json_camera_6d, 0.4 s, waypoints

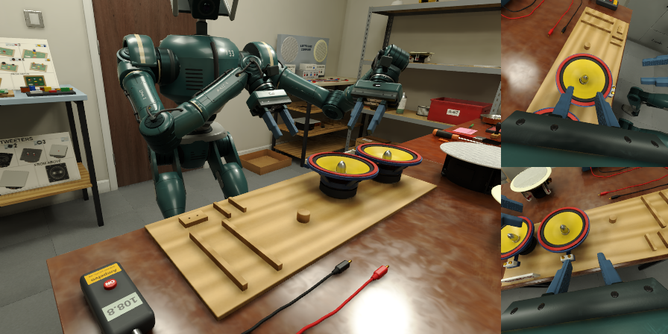R 91 -90 761, 43 86 -27, -78 21 -59, 48. L 276 -102 730, -47 86 -19, -74 -27 61, 40. Base. Camera 332, 4 -93 -37
{"right": {"position": [0.091, -0.090, 0.761], "rotation": [0.453, -0.462, -0.762, -0.779, 0.210, -0.590], "gripper": 0.048}, "left": {"position": [0.276, -0.102, 0.730], "rotation": [-0.473, -0.431, -0.768, -0.743, -0.272, 0.611], "gripper": 0.040}, "base": [0.000, 0.000, 0.000]}

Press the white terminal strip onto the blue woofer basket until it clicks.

{"right": {"position": [0.090, -0.092, 0.762], "rotation": [0.455, -0.466, -0.759, -0.779, 0.206, -0.593], "gripper": 0.048}, "left": {"position": [0.275, -0.101, 0.730], "rotation": [-0.470, -0.430, -0.771, -0.746, -0.273, 0.607], "gripper": 0.040}, "base": [0.000, 0.000, 0.000]}
